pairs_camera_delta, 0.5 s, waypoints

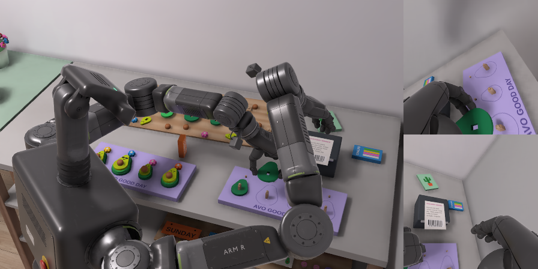R 239 -1 1186, 3 78 63, 83 -38 42, 96, tips 15 -12 123, 21 106 124, 4 106 125, -13 107 122, -28 104 102. L 182 102 1351, 3 78 63, -99 -4 11, 53, tips 15 -12 124, 23 -80 125, 6 -80 125, -10 -42 56, -22 -42 51. Base. Camera 1034, -3 -77 -63

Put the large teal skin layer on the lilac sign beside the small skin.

R: position x=+0 y=+0 z=+0 rotation rx=+0.0 ry=+0.1 rz=-0.1 | L: position x=+0 y=+33 z=+4 grip=-15 thumb thumb_x=+1 thumb_y=-15 thumb_z=-2 index index_x=-1 index_y=+8 index_z=-1 middle middle_x=+0 middle_y=+8 middle_z=-2 ring ring_x=+0 ring_y=+0 ring_z=+1 little little_x=+0 little_y=+0 little_z=+0 | base forward=+0 left=+0 turn_left=+0.0
